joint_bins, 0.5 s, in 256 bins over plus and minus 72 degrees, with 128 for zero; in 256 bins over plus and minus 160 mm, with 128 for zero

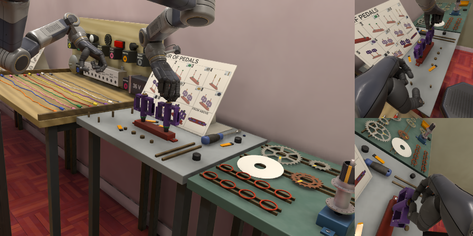R joints 1 76 -107 66 76 -106 168, 457 -77 134, 0 0 -100, -16 -99 0, 0, tips 17 35 107, 19 55 109, 7 45 64, -10 43 57, -22 42 52. L joints 73 26 -48 93 68 -108 -39, 369 264 178, -32 -34 -88, -73 69 0, 14, tips 18 -27 106, 17 -67 108, 6 -44 74, -10 -40 66, -21 -39 60. Torso joints 690. Base. Camera -260 -757 390, 72 63 -30, 68 -73 9

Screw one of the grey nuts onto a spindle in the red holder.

131 132 120 143 119 135 113 23 127 121 130 126 138 129 128 127 132 128 127 131 128 127 130 128 128 128 128 128 128 128 36 128 128 128 128 128 128 128 128 128 128 128 128 128 128 128 128 128 128 128
